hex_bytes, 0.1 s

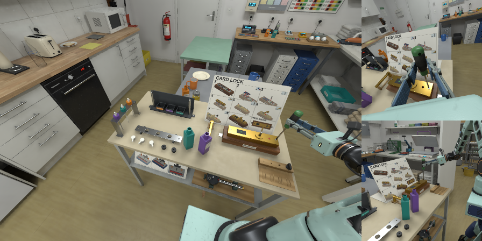R 521 457 414, -13 32 94, 99 0 14, 33. Base. Camera 681, 0 73 68, 100 0 0

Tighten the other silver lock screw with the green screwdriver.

8007F680174080B843FFF800800800
